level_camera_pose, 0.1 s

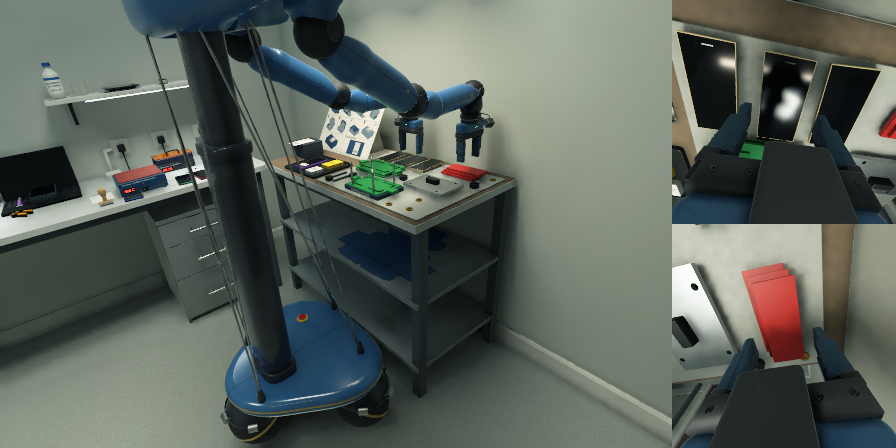R 442 426 1329, 0 100 0, 81 0 58, 74. L 273 442 1547, 0 100 0, 58 0 -82, 82. Base. Camera 1296, -4 44 90, 100 10 0
R611606582500600500581500558074 L568611637500600500558500418082 B500500500

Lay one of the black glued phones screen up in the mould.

R611610582500600500581500558074 L568614637
